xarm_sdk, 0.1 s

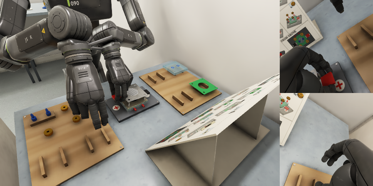R 601 -175 136, 0 0 -100, 98 -22 0, 41, tips 16 19 124, 24 75 126, 6 75 125, -10 41 66, -21 39 60. L 484 -69 63, 3 -10 -99, -100 -1 -3, 20, tips 15 -28 125, 23 -63 126, 5 -64 125, -10 -43 55, -22 -42 50. Base. Camera 889 -249 446, -63 45 -64, 56 83 3
right.set_servo_cartesian([600.7, -175.3, 136.3, 179.9, -0.2, 77.5])
right.set_gripper_position(365)
right.move_thumb(15.5, 19.0, 124.4)
right.move_index(23.7, 75.2, 125.5)
right.move_middle(6.3, 75.1, 125.5)
right.move_ring(-10.0, 40.7, 65.7)
right.move_little(-21.0, 38.8, 59.7)
left.set_servo_cartesian([484.3, -69.2, 63.2, -178.5, -5.9, -89.7])
left.set_gripper_position(177)
left.move_thumb(14.5, -28.4, 124.5)
left.move_index(22.5, -63.1, 125.6)
left.move_middle(5.4, -63.6, 124.9)
left.move_ring(-10.1, -43.4, 55.5)
left.move_little(-22.0, -42.0, 50.5)
base.move(0.0, 0.0, 0.0)

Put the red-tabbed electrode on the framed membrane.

right.set_servo_cartesian([600.6, -175.2, 136.3, 179.9, -0.2, 77.5])
right.set_gripper_position(366)
right.move_thumb(15.4, 19.2, 124.4)
right.move_index(23.7, 75.5, 125.5)
right.move_middle(6.3, 75.2, 125.5)
right.move_little(-21.4, 38.9, 59.0)
left.set_servo_cartesian([484.6, -69.4, 62.6, -178.5, -4.8, -89.7])
left.set_gripper_position(44)
left.move_thumb(18.5, -59.5, 112.5)
left.move_index(21.4, -45.5, 119.6)
left.move_middle(5.2, -50.5, 119.1)
left.move_ring(-10.2, -43.7, 55.4)
left.move_little(-21.6, -42.0, 50.4)
base.move(0.0, -0.2, 0.0)
